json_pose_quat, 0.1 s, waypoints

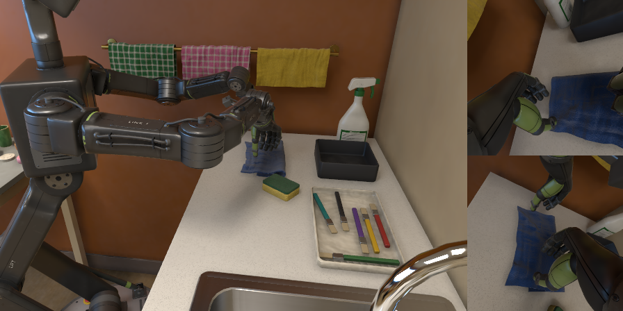R 584 -35 981, -7 5 -100, 70 71 -1, 42, tips 15 18 124, 21 75 125, 4 75 125, -13 76 121, -28 78 109. L 642 112 981, -7 4 -100, -97 -24 6, 42, tips 15 -18 124, 21 -75 125, 4 -76 125, -13 -75 122, -27 -78 109. Base. Camera 214 -983 1483, 25 85 -46, 96 -28 0
{"right": {"position": [0.584, -0.035, 0.981], "rotation": [0.041, -0.378, -0.925, -0.012], "gripper": 0.042, "thumb": [0.015, 0.018, 0.124], "index": [0.021, 0.075, 0.125], "middle": [0.004, 0.075, 0.125], "ring": [-0.013, 0.076, 0.121], "little": [-0.028, 0.078, 0.109]}, "left": {"position": [0.642, 0.112, 0.981], "rotation": [0.007, 0.786, -0.616, -0.038], "gripper": 0.042, "thumb": [0.015, -0.018, 0.124], "index": [0.021, -0.075, 0.125], "middle": [0.004, -0.076, 0.125], "ring": [-0.013, -0.075, 0.122], "little": [-0.027, -0.078, 0.109]}, "base": [0.000, 0.000, 0.000]}

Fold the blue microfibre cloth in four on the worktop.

{"right": {"position": [0.581, -0.051, 1.011], "rotation": [0.022, -0.357, -0.934, -0.008], "gripper": 0.043, "index": [0.021, 0.076, 0.125], "middle": [0.004, 0.076, 0.125], "little": [-0.027, 0.077, 0.109]}, "left": {"position": [0.634, 0.113, 1.011], "rotation": [0.000, 0.779, -0.626, -0.024], "gripper": 0.043, "thumb": [0.014, -0.017, 0.124], "little": [-0.027, -0.077, 0.109]}}
